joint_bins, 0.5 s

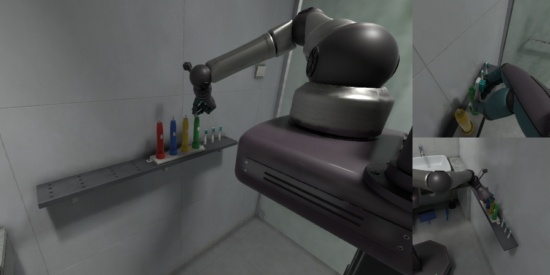R joints 56 73 66 107 49 -77 -15, 607 -162 205, 59 3 -81, 3 -100 -1, 6, tips 15 35 124, 24 56 126, 7 56 125, -10 43 56, -22 42 51. Torso joints 928. Base. Camera -24 394 415, 66 -66 -37, -69 -72 6

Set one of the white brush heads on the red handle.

73 132 139 107 151 94 138 0 128 128 128 128 128 128 128 128 128 128 128 128 128 128 128 128 128 128 128
